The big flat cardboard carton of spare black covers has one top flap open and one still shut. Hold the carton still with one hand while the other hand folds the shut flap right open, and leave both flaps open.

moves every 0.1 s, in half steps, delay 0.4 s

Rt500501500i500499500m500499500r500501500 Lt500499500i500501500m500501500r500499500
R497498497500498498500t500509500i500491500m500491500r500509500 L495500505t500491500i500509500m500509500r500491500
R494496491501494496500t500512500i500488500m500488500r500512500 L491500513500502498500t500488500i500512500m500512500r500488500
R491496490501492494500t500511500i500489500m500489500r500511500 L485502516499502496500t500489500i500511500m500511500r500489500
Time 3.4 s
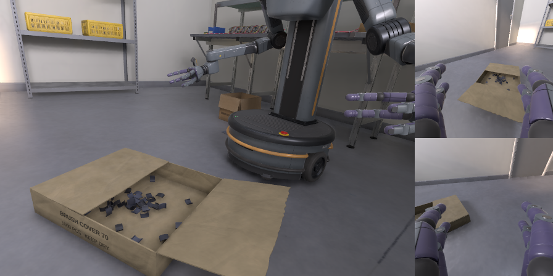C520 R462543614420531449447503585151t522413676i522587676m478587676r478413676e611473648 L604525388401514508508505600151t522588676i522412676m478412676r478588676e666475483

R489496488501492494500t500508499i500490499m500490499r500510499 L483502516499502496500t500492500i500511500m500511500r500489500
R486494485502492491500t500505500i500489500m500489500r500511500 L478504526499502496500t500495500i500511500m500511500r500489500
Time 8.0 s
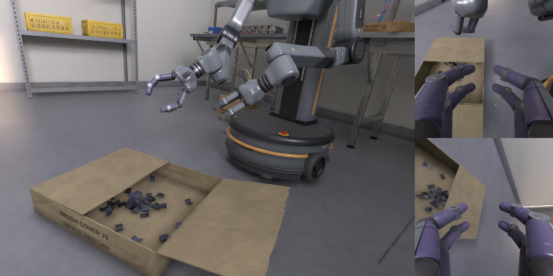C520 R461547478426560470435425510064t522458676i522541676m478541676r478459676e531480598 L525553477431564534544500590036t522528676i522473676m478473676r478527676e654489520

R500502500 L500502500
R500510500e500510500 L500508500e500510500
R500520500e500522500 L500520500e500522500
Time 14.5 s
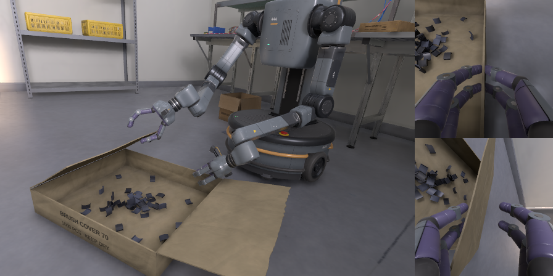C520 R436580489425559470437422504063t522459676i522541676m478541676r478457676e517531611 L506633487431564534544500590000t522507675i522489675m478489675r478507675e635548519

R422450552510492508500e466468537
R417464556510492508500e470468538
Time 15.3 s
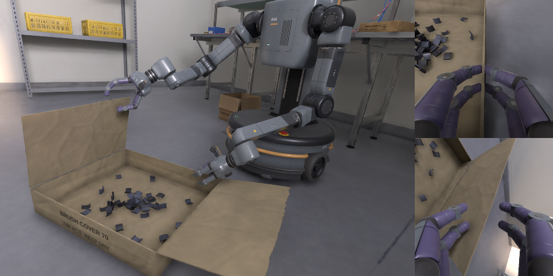C520 R403556511423556469446417484064t522458676i522541676m478541676r478458675e502518628 L506633487431565534544500590000t522507675i522489675m478489675r478507675e635548519

R432556550499498502500
R444574541
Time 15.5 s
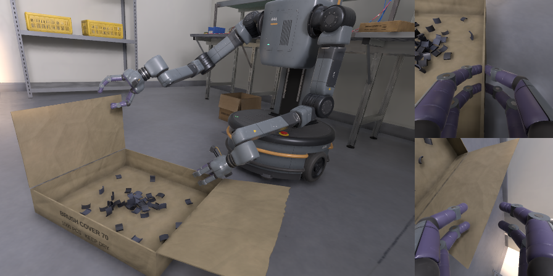C520 R393556517423555469448417481064t522458676i522541676m478541676r478459675e500516629 L506633487431565534544500590000t522507675i522489675m478489675r478507675e635548519

R459588533499500502500r500499500
R475598523
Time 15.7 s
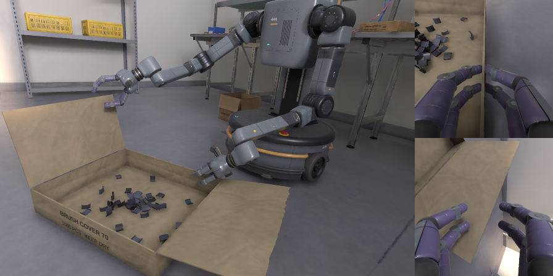C520 R384559524422555469449416480064t522458676i522541676m478541676r478459676e500515630 L506633487431565534544500590000t522507675i522489675m478489675r478507675e635548519

R487604515500500502500e518524448
R501604506e524526438
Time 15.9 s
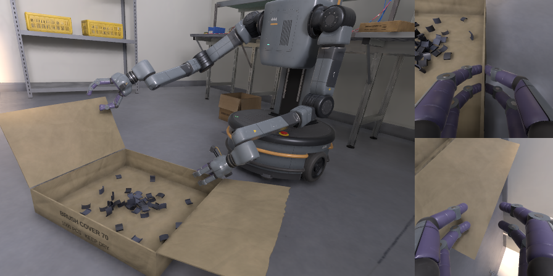C520 R376566529422554468450416480064t522458676i522541676m478541676r478460676e500515627 L506633487431565534544500590000t522507675i522489675m478489675r478507675e635548519

R510598498499500502500e528526429
R517580494e525518436
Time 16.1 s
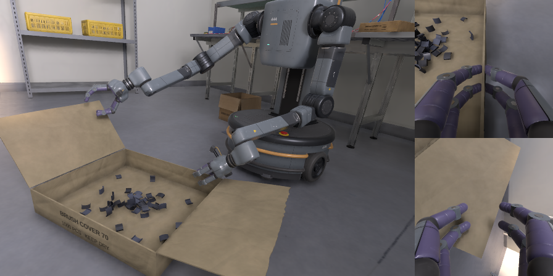C520 R372576532422554468450416480064t522458676i522541676m478541676r478460676e502518623 L506633487431565534544500590000t522507675i522489675m478489675r478507675e635548519

R517560492r500499500e518508446
R515544492e508500457
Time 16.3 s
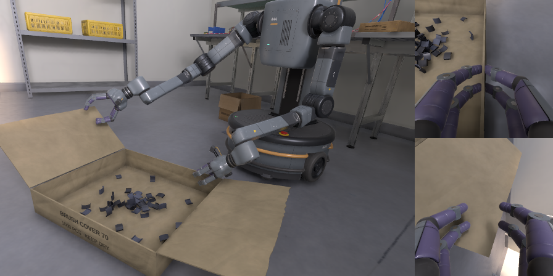C520 R370587534421553468451415480064t522458676i522541676m478541676r478459676e504521616 L506633487431565534544500590000t522507675i522489675m478489675r478507675e635548519

R511534493e499492469
R507526496e493486479
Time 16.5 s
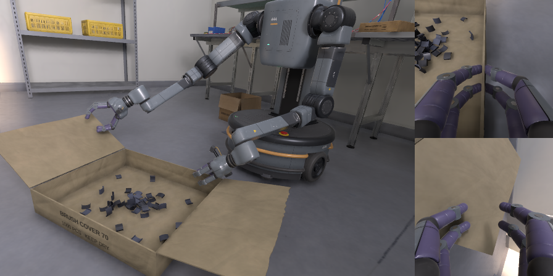C520 R371597534421552468451415480064t522458676i522541676m478541676r478459676e506523609 L506633487431565534544500590000t522507675i522489675m478489675r478507675e635548519

R506516499500498498500e493490487
R502506500e497494497
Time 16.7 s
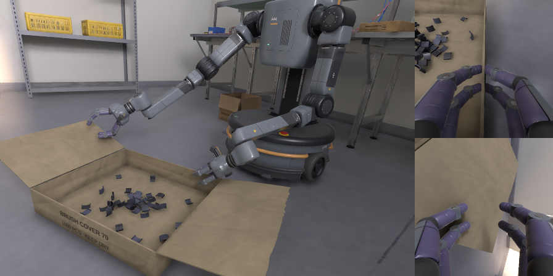C520 R373603533421552468452415480064t522458676i522541676m478541676r478459676e507523603 L506633487431565534544500590000t522507675i522489675m478489675r478507675e635548519

Re498498500
hold
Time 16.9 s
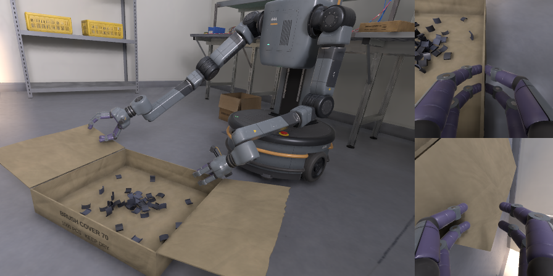C520 R374607532421552468452415481064t522458676i522541676m478541676r478459676e507521601 L506633487431565534544500590000t522507675i522489675m478489675r478507675e635548519

hold
R500486500 Lt500480490i500529484m500529484r500473484
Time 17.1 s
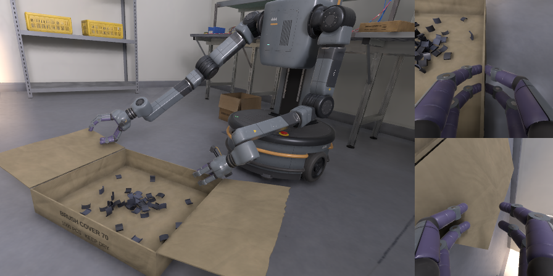C520 R375607532421552468451415481064t522458676i522541676m478541676r478459676e506521600 L506633487431565534544500590000t522507675i522489675m478489675r478507675e635548519

R500478500 Lt500492497i500512495m500512495r500489495
R500478502e512516524 Lt500501500i500499500m500499500r500501500
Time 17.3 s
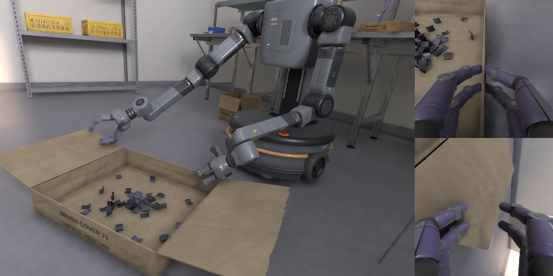C520 R374608532421553468451415480064t522458676i522541676m478541676r478459676e506521600 L506633487431565534544500590000t522507675i522489675m478489675r478507675e635548519

R500472502t500495500i500505500m500505500r500495500e511514526 Lt500502500i500498500m500498500r500502500
R502454500t500492500i500508500m500508500r500492500e508514541 Lt500503500i500497500m500497500r500503500
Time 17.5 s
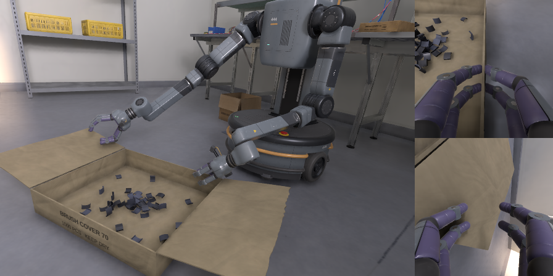C520 R374606532421553467451415480064t522458676i522541676m478541676r478459676e507521601 L506633487431565534544500590000t522507675i522489675m478489675r478507675e635548519

R500436500t500498500i500503500m500503500r500497500e499508554 Lt500503500i500497500m500497500r500503500
R500424500t500493500i500509500m500509500r500492500 Lt500513500i500489500m500489500r500513500
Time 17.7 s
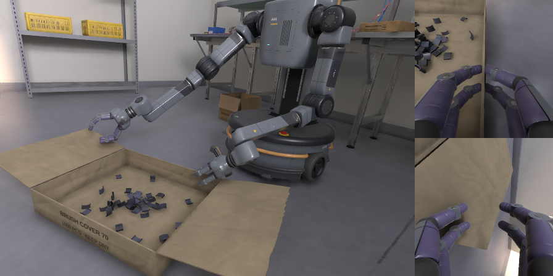C520 R374605532422553467451415480064t522458676i522541676m478541676r478459676e508523604 L507633486431565534544500590000t522508676i522489675m478489675r478508675e635548519

R500418500t500497500i500504500m500504500r500496500 L502498500t500520500i500481500m500481500r500520500
R500418498t500488500i500512500m500512500r500488500 L506480499t500526500i500475500m500475500r500526500
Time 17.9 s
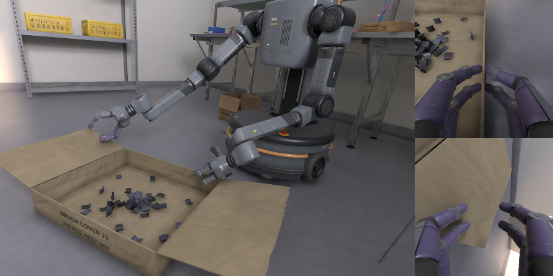C520 R374601532422553467451415480068t522456676i522543676m478543676r478457676e509525609 L507632486431565534544500590003t522510676i522487676m478487676r478510675e635548519

R500424498t500497500i500503500m500503500r500497500 L509458496t500527500i500472500m500472500r500528500
R500440498t500491500i500509500m500509500r500490500 L515436492t500527500i500471500m500472500r500529500
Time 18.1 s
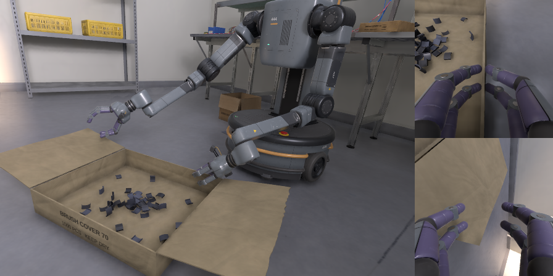C520 R374594532422553467451415480074t522453676i522547676m478547676r478453676e508524615 L506632486431565534544500590007t522512676i522485675m478485675r478511675e635548519

R500458500t500486500i500515500m500515500r500485500 L522422488t500527500i500471500m500471500r500529500
R500478500t500476500i500523500m500523500r500477500 L531414484t500523500i500472500m500472500r500529500
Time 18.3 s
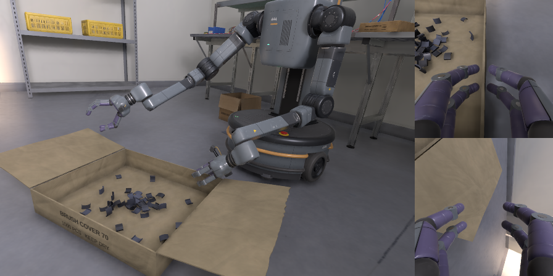C520 R375584532422553467451415480082t522449676i522551676m478551676r478450676e506523621 L507632486432565534544500590032t522525676i522474676m478474676r478524675e636548519

Rt500474500i500525500m500525500r500475500 L536414481t500525500i500472500m500472500r500528500
Rt500485500i500519499m500519499r500481499 L540416480t500524500i500478500m500478500r500522500
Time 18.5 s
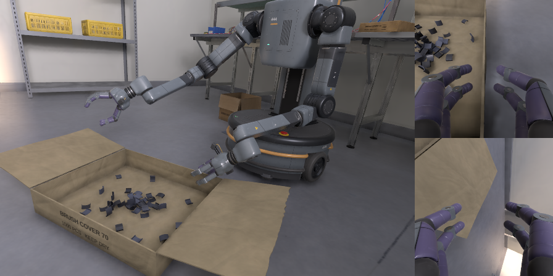C520 R375576532422553467451415480091t522445676i522555676m478555676r478445676e505521624 L508626486431565534544500590066t522543676i522458676m478458676r478540676e640548520

Rt500492500r500489499 L542422479t500515500i500486499m500486499r500516499e535494502
Rt500495499 L535440483t500507500r500508500
